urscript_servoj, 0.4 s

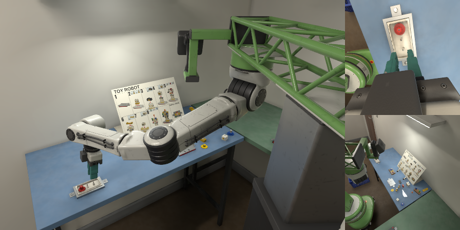R joints -128 77 90 68 -69 -81 -64, 312 603 68, -9 13 -99, 85 52 -1, 22. Torso joints 441. Base. Camera -423 299 733, 88 -4 -47, -4 -100 1
servoj([-2.2290, 1.3363, 1.5735, 1.1948, -1.2046, -1.4153, -1.1167])
rq_move(195)
set_torso([0.441])
set_base([0.000, 0.000, 0.0000])

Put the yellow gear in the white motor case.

servoj([-2.3041, 1.3045, 1.6069, 1.5763, -1.1954, -1.5250, -1.4153])
set_base([0.000, 0.000, 0.0003])
